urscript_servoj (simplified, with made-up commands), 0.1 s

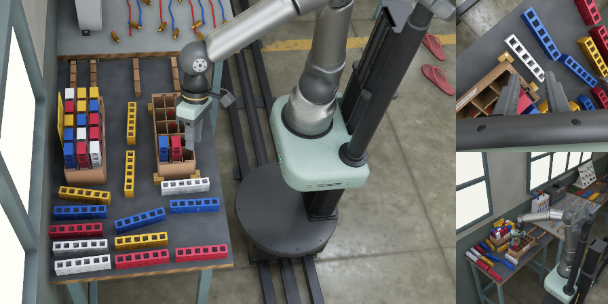R joints -52 5 -36 112 25 58 37, 429 206 1001, 3 35 -94, 52 79 31, 30. Torso joints 408. Base. Camera 562 994 2093, -16 -56 -81, -98 15 9
servoj([-0.9160, 0.0794, -0.6202, 1.9608, 0.4430, 1.0174, 0.6376])
rq_move(185)
set_torso([0.408])
set_base([0.000, 0.000, 0.0000])

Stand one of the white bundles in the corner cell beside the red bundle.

servoj([-0.9704, 0.0508, -0.5858, 2.0009, 0.2999, 0.9304, 0.6688])
